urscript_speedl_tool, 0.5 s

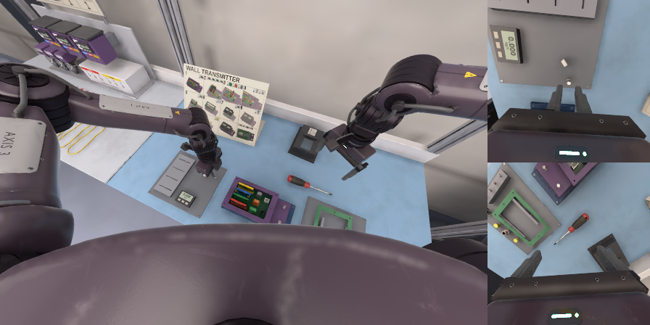R 288 460 262, 0 100 0, -50 0 87, 110. L -129 623 309, 0 100 0, 42 0 91, 24. Base. Head 0 60. Camera 693, 0 87 49, 100 0 0

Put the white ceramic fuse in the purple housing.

speedl(in_tool([-0.001, -0.001, 0.000, 0.00, 0.00, 0.00]), a=5) # right
rq_move(0) # right
speedl(in_tool([0.001, -0.001, 0.014, 0.00, 0.00, 0.00]), a=5) # left
rq_move(200) # left
set_base([0.000, 0.000, 0.000])
set_head([0.00, 0.00])
